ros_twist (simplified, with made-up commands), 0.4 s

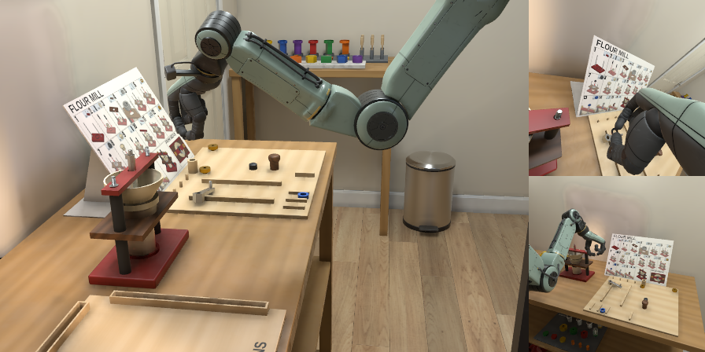R 546 400 195, 2 -1 -100, 99 -11 2, 1, tips 22 41 129, 24 68 131, 8 54 76, -14 52 67. Base. Camera -524 1048 582, 73 -58 -36, -63 -77 -3

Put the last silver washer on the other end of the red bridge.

twist: {linear: {x: -0.038, y: 0.212, z: 0.077}, angular: {x: 0.00, y: -0.01, z: 0.58}}
gripper: {position: 0.000}
thumb: {thumb_x: 0.002, thumb_y: 0.005, thumb_z: -0.003}
index: {index_x: 0.002, index_y: -0.003, index_z: -0.002}
middle: {middle_x: 0.000, middle_y: 0.000, middle_z: 0.000}
ring: {ring_x: 0.000, ring_y: 0.000, ring_z: 0.000}
cmd_vel: {linear: {x: 0.000, y: 0.000}, angular: {z: 0.000}}
